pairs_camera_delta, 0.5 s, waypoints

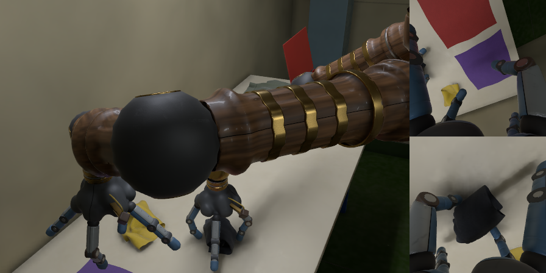R 43 294 1244, 4 88 47, -99 -2 12, 100, tips 0 -60 179, 143 0 160, 0 59 179, -142 0 161. L -206 239 926, 4 88 47, -19 47 -86, 89, tips 0 54 179, 146 0 157, 0 -54 179, -146 0 158. Base. Camera 870, -4 -88 -47

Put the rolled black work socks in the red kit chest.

R: position x=+0 y=+0 z=+0 grip=-23 thumb thumb_x=+0 thumb_y=+16 thumb_z=+4 index index_x=-12 index_y=+0 index_z=+9 middle middle_x=+0 middle_y=-9 middle_z=+2 ring ring_x=+10 ring_y=+0 ring_z=+8 | L: position x=+0 y=+0 z=+0 grip=+1 thumb thumb_x=+0 thumb_y=+0 thumb_z=+0 index index_x=+0 index_y=+0 index_z=+0 middle middle_x=+0 middle_y=+0 middle_z=+0 | base forward=+0 left=+0 turn_left=+0.0
